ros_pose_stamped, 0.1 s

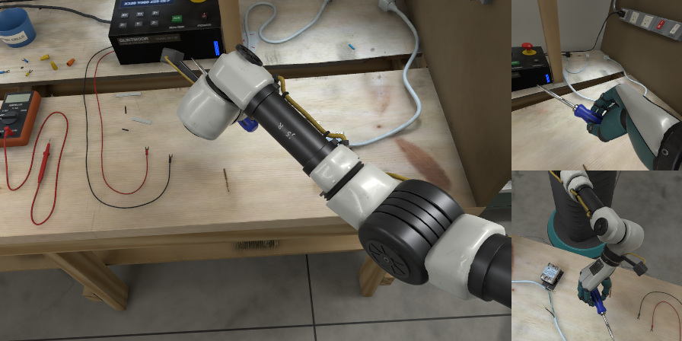R 699 -294 143, 41 -10 -91, -7 -99 8, 21, tips 15 26 125, 21 62 126, 5 63 125, -12 62 122, -27 59 109. Camera 275 58 770, 40 -36 -85, -73 -68 -6
pose: {position: {x: 0.6993, y: -0.2939, z: 0.1432}, orientation: {x: 0.976, y: -0.027, z: 0.212, w: 0.045}}
gripper: {position: 0.0213}
thumb: {thumb_x: 0.0155, thumb_y: 0.0263, thumb_z: 0.1246}
index: {index_x: 0.0213, index_y: 0.0623, index_z: 0.1259}
middle: {middle_x: 0.0046, middle_y: 0.0630, middle_z: 0.1252}
ring: {ring_x: -0.0122, ring_y: 0.0615, ring_z: 0.1221}
little: {little_x: -0.0269, little_y: 0.0586, little_z: 0.1095}

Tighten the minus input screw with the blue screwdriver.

pose: {position: {x: 0.6952, y: -0.3317, z: 0.1399}, orientation: {x: 0.947, y: 0.056, z: 0.254, w: 0.186}}
gripper: {position: 0.0069}
thumb: {thumb_x: 0.0154, thumb_y: 0.0523, thumb_z: 0.1156}
index: {index_x: 0.0205, index_y: 0.0484, index_z: 0.1210}
middle: {middle_x: 0.0042, middle_y: 0.0581, middle_z: 0.1232}
ring: {ring_x: -0.0116, ring_y: 0.0557, ring_z: 0.1201}
little: {little_x: -0.0272, little_y: 0.0584, little_z: 0.1094}
